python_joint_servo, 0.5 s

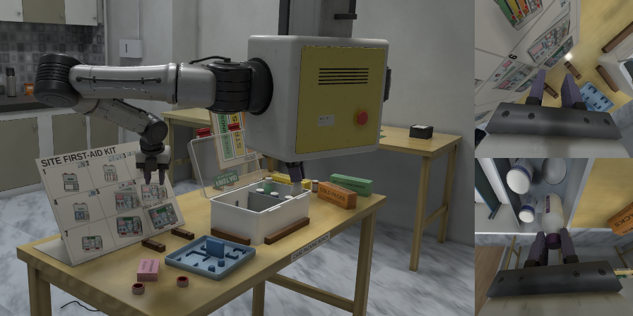R joints 89 48 -123 130 79 -75 49, 312 -233 151, -22 -14 -97, 56 -83 0, 24. L joints 94 58 -124 128 57 -51 47, 423 232 179, 28 -19 -94, -57 -82 0, 30. Torso joints 408. Base. Camera -896 827 588, 81 -54 -23, -55 -83 3
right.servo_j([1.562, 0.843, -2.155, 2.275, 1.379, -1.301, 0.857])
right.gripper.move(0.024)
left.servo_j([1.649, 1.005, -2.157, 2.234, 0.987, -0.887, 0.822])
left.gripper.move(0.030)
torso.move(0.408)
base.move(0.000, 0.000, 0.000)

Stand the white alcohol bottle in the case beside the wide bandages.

right.servo_j([1.536, 0.836, -2.162, 2.256, 1.354, -1.287, 0.857])
right.gripper.move(0.000)
